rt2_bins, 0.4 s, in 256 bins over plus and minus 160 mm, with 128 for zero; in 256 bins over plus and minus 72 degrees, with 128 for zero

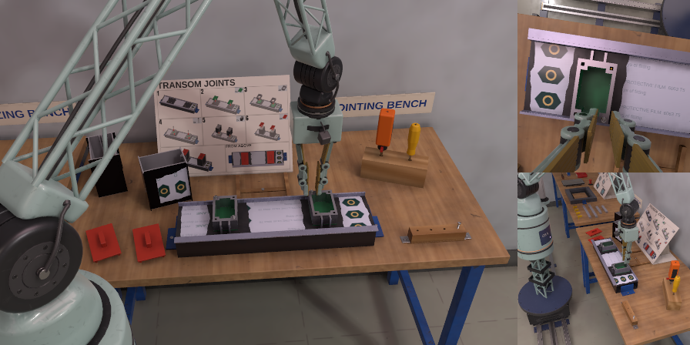R 764 -15 122, 0 0 -100, -69 73 0, 22. Base. Camera -130 -600 993, 60 52 -61, 64 -77 -3

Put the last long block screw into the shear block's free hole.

0 135 114 147 128 128 128 223 128 128 128
